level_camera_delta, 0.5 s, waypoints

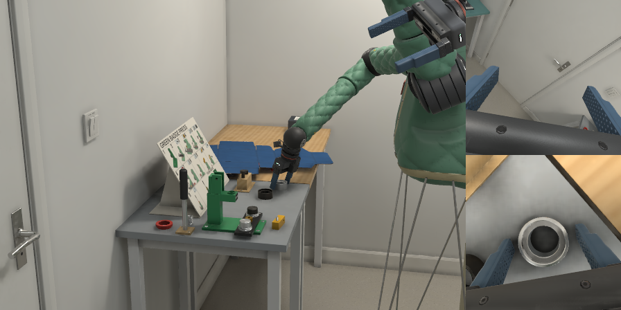R 179 821 2416, -24 94 23, 69 0 73, 80. L 274 137 1145, -91 40 -5, -22 -40 89, 110. Base. Camera 842, 0 28 96, 100 1 0

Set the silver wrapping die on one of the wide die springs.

R500500501499500500445 L501500500
